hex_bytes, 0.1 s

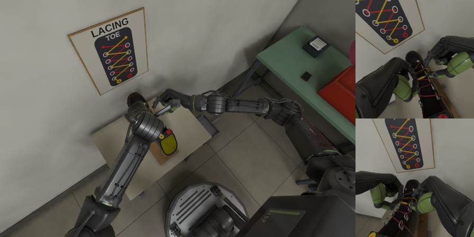R -16 604 316, -74 58 -35, -52 -16 84, 6, tips 14 31 124, 15 61 125, 7 44 70, -10 41 62, -21 40 56. L -52 614 278, 17 98 9, 61 -3 -79, 0, tips 18 -36 106, 20 -50 108, 6 -44 67, -10 -41 60, -22 -40 54. Base. Camera 800, 10 90 42, 99 -11 0

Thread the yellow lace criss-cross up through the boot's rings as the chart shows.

8187F38058AD78A865F118008008008008008008008008008007F38158008008008008008007FC8137F4FFF800800800800800800800800800800800800800800800800800800
